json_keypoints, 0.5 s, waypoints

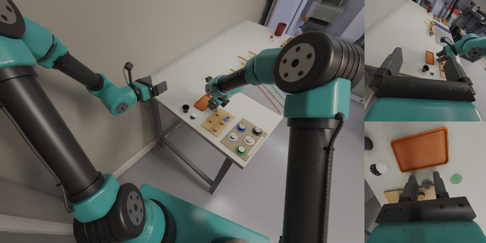R 631 93 37, 15 30 -94, 93 -35 4, 36. L 501 335 206, 91 -38 -16, -33 -91 26, 94. Camera 37 27 691, 54 22 -81, 38 -93 0
{"right": {"points": [613.0, 57.4, 150.2, 605.0, 102.9, 35.9, 657.0, 83.2, 38.1]}, "left": {"points": [392.2, 380.7, 225.7, 482.6, 283.4, 221.1, 520.4, 386.7, 191.0]}}

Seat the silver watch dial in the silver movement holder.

{"right": {"points": [612.4, 55.8, 132.3, 604.5, 101.2, 18.1, 656.5, 81.5, 20.2]}, "left": {"points": [392.3, 380.7, 225.6, 482.6, 283.4, 221.1, 520.4, 386.7, 191.0]}}
